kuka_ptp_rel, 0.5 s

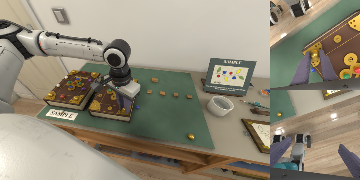R joints 152 67 -115 118 -54 108 -119, 311 -309 295, 0 0 -100, -17 -98 0, 128. L joints 100 53 -98 127 95 -87 -116, 353 198 86, 0 0 -100, 16 99 0, 24. Torso joints 325. Base. Head 27 46. Camera 141 37 475, 62 32 -72, 46 -89 0

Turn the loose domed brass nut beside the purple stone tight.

R: PTP_REL {A1 0.11, A2 -0.16, A3 0.09, A4 -0.29, A5 0.17, A6 0.19, A7 -0.06}
L: PTP_REL {A1 0.31, A2 0.02, A3 0.01, A4 -0.09, A5 0.28, A6 0.06, A7 -43.08}
L: GRIP(35.6)
SET_torso({t1 -1.9})
